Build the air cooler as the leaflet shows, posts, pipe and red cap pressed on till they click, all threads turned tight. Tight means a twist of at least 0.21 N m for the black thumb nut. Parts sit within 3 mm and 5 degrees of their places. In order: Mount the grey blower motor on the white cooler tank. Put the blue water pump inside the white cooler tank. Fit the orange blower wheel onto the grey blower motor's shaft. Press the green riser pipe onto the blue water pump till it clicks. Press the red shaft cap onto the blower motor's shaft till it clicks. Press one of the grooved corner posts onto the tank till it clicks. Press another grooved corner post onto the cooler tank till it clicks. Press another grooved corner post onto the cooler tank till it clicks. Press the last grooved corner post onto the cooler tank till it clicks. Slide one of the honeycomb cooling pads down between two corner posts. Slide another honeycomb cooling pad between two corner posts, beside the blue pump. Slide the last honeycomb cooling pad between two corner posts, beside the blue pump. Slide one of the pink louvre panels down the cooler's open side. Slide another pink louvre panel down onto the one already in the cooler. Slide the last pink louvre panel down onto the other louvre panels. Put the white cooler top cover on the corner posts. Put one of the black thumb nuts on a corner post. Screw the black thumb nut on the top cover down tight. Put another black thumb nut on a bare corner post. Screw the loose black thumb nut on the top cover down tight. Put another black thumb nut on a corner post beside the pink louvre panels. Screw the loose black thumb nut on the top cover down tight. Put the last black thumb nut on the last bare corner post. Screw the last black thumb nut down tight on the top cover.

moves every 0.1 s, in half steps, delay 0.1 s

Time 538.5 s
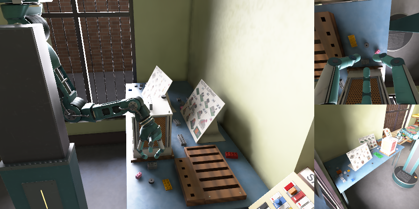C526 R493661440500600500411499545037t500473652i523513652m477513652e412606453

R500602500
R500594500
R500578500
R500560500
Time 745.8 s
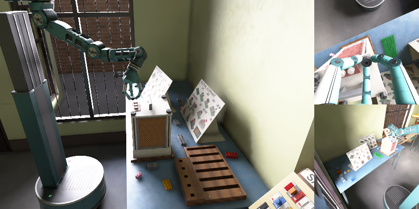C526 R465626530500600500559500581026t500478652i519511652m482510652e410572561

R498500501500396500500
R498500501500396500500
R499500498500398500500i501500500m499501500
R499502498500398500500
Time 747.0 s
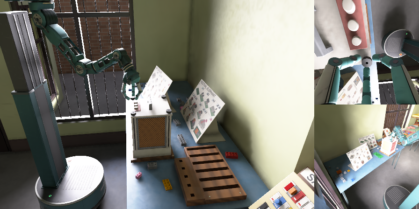C526 R465625530500600500414500551033t500475652i522513653m479512652e391591560

Rt500505500i495497500m504498501
Rt500505500m505497500
R499500498500504500500t500505498i495497497m506497497
R500500500500514500500t500509497i489494495m510494495
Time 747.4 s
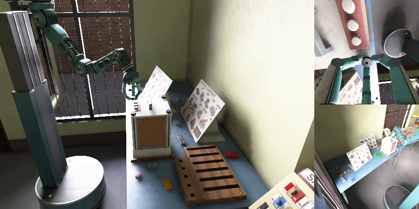C526 R465626530500600500415500552025t500479653i518510653m482510653e391591560

R498500501501546502500t500508496m510494495
R498500501501580502500t500508496i490494495m510494495
R500500500500600500500t500508496
R498498501498604501500t500509497i489494495m511494495
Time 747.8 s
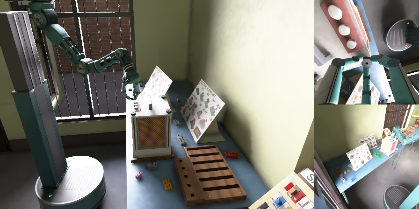C526 R465626529500600501441499581022t500481652i517510652m483510652e395589562

R501498502498604501500t500510496i487493494m513493494
R501498502500604500500t500512495i486492493m514492493
R501498502500604500500i485491492m514492492
R501498502500602500500t500511495i486492493m513492493
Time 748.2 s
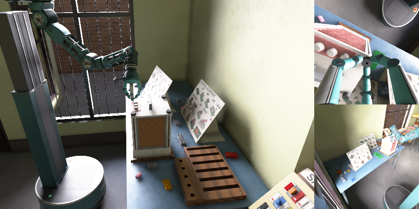C526 R465626529500600501512499599022t500481652i517510652m484509652e405579562

R501498502500602500500i487492493m512493493
R500498500500596500500t500510495i488493493m511493494
R500498500498564501500t500510496i488493494
hold
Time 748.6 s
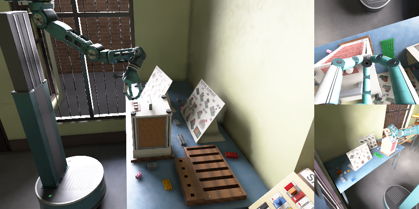C526 R464626529500600500572500569022t500481652i517510652m484509652e414564559

Ri487492493m512493494
Rt500507497i491495496m508495497
Ri492495496m507496497
Rt500506497
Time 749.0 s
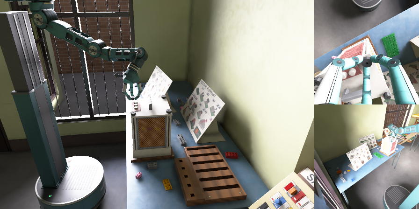C526 R465626529500600500575500566022t500480652i517510652m483510652e414563558

R501498502i493495497m507496497
Rm506496497
hold
Ri492495496m507496496
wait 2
R501498502t500504498i496497498m504498498
Rt500501500i500500501m500500501
R501498502500496500500t500499500i501501500m499500500
R501498502500486500500t500498500i502501500m499501500
R501500502502454499500t500498499i502501499m498501499
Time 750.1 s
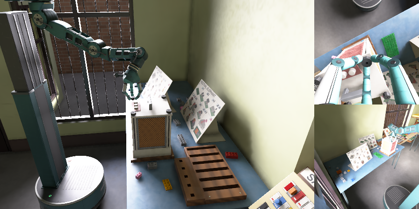C526 R465625530500600500574500567025t500479653i518511653m482510653e414564559

R500502500502420499500t500498500i502501500m497502500
R498502501500400500500t500497500i502501500
R497500499498396501500t500498500i502501500
R497500499498396501500i502501500
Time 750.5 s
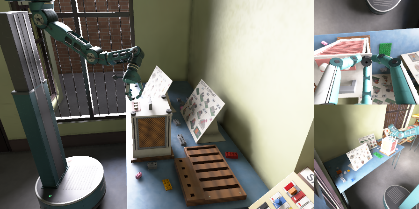C526 R465626530500600501526499597031t500475652i520512652m480512652e405579562

R497500499500398500500m499501500
R499500498502398499500
R499500498500398500500
R499500498499396498500
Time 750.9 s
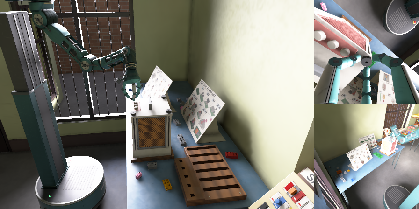C526 R465625530500600501454499589033t500475652i522513652m479512652e396588562

R499500498499404498500
R500500500499438498500
R500500500500474500500
hold
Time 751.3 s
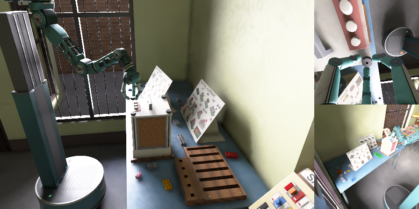C526 R465625530500600499414501552034t500475652i522513652m478512652e392591560

hold
hold
hold
R497500499
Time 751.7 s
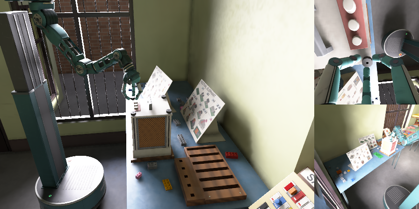C526 R465625530500600500414500551034t500475652i522513652m478512652e392591560

R497502499
hold
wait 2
R498500501500502500500t500504500i496498500m504498500
hold
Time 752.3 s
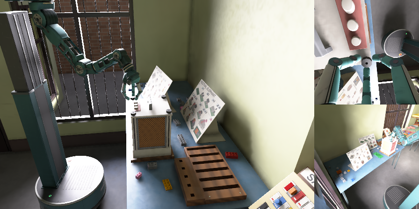C526 R465626530500600500414500551033t500475652i522513652m478512652e391591560

R500500500500504500500t500504500i496498500m504498500
R500500500500514500500i497498499m503498499
R500500500500546500500t500506497i492495496m508495496
R500500500500580500500t500509496i489493494m512493494
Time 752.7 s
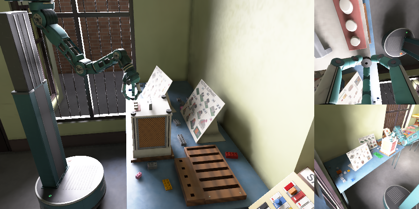C526 R464626530500600500419500558025t500479652i517510652m482510652e392591561

R500500500500600500500t500507497i492495496m509495496
R500498500500604500500t500508497i491495496m510494495
R502498499500604500500t500509496i490494495m511493494
R502498499500602500500t500511495i489493494m513492493
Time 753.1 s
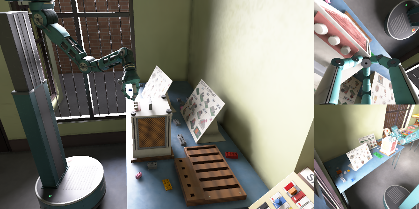C526 R464626530500600501475499597022t500480652i516509651m483510652e400585563

R500498500498602501500t500512495i487492493m514491492
R500498500498604501500
R502498499500604500500
R499498498500598500500
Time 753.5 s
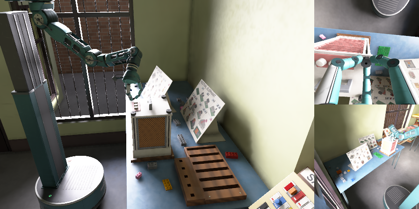C526 R465626530500600500546500589021t500480652i516509651m483510651e410572561

R496496498500562500500
R497496499500524500500t500510496i490494495m511493495
R497498499500504500500t500511495i488493494m513491493
Ri487492493m514491493
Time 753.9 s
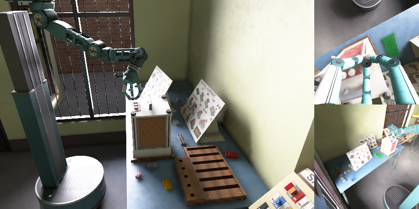C526 R465626530500600500576500566022t500480652i516509651m483510652e414564559

Rt500508496i492495496m509494495
Rt500506497i493496497m508495496
R499498498t500502499i498498499m503498499
R499498498500498500500t500499500i501500500m499500500
R497498499500494500500t500499500
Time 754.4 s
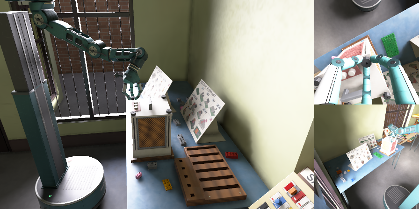C526 R465626530500600500576500566023t500479652i517510652m483510652e414564558

R497500499500486500500t500498500i501501500m499501500
R500500500502454499500t500498500i501501499m498501499
R500502500502418499500t500498500
R498502501500400500500i501501499
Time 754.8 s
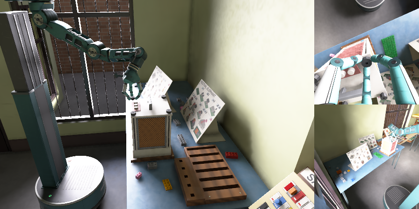C526 R465626530500600501559499581028t500477652i519511652m481511652e410572561

R498500501497396499500
R498498501499396498500t500499500i502501500
R498500501500396500500i502501501m499501501
R499500498500396500500t500499500
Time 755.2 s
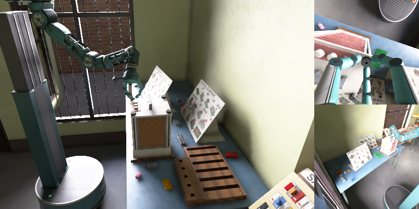C526 R464626530500600500489500599030t500476652i520512651m480512651e399585563

R499500498500398500500
R499500498500398500500t500499501
R499500498500404500500
R500500500499436498500
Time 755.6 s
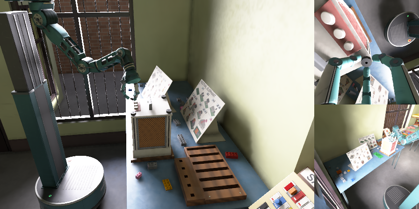C526 R464626530500600500426499567033t500475652i521512652m479512652e392591560

Ri501500501
R500500500
Rm499500500
Rt500504500i497498500m502499500
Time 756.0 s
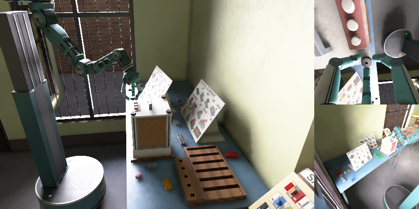C526 R464626530500600500414500551034t500475653i522513653m479512652e391591560

Rt500506500i495497500m504498501
R499500498500502500500m504498500
R500502500500504500500t500502499i497498499m502499499
R500502500500514500500t500502499i498499499m502499499
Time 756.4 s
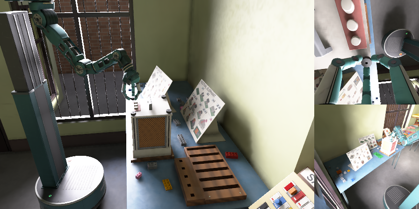C526 R464626529500600500415500552025t500479653i518511653m482511653e391591560

R500500500501546502500m502499500
R501500502501580502500i497499499m501499500
R501500502500600500500t500506497i492495496m507496496
R500500500498604501500t500511495i487493493m513492493
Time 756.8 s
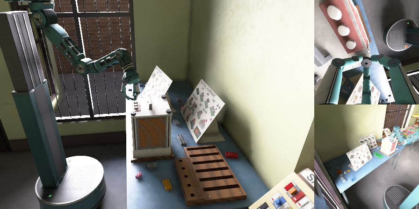C526 R464626530500600501441499581024t500480653i517510652m482511653e395589562

R500500500498604501500t500513494i485492492m515491491
R500498500500602500500m515491492
R500498500500604500500
R500498500500604500500i485492492
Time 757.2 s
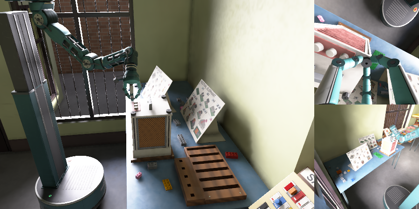C526 R464626530500600501511499599022t500481652i516509651m483510651e405579562

R500498500498604501500
R500498500498596501500
R497496499500562500500
Rt500511495i488493494m512493494
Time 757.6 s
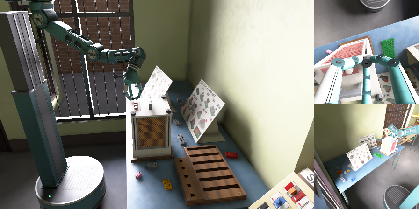C526 R465626530500600500572500569022t500481652i516509652m483510651e414565559

R497496499500504500500t500508496i490494495m510494495
Rt500510496i488493494m511493494
Rt500509496i489494495
R500498500t500507497i491495496m509494496
